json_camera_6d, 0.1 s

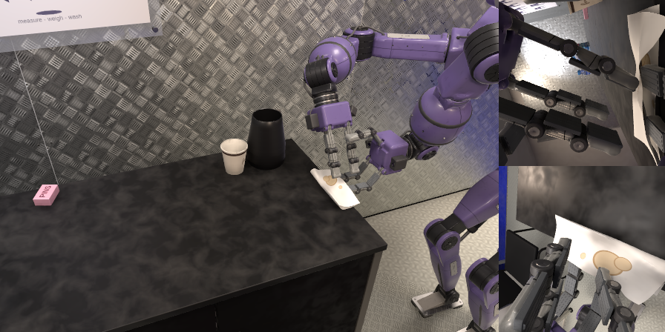R 233 5 1063, 20 98 3, -30 3 95, 38. L 236 -8 1038, -93 20 -30, -1 82 57, 128. Camera 1536, 1 -82 -57
{"right": {"position": [0.233, 0.005, 1.063], "rotation": [-0.933, 0.200, -0.299, -0.299, 0.033, 0.954], "gripper": 0.038}, "left": {"position": [0.236, -0.008, 1.038], "rotation": [-0.360, -0.535, 0.764, -0.006, 0.821, 0.571], "gripper": 0.128}}

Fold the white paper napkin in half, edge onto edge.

{"right": {"position": [0.232, 0.009, 1.065], "rotation": [-0.933, 0.198, -0.300, -0.300, 0.033, 0.953], "gripper": 0.038}, "left": {"position": [0.237, -0.008, 1.038], "rotation": [-0.360, -0.534, 0.765, -0.006, 0.821, 0.571], "gripper": 0.128}}
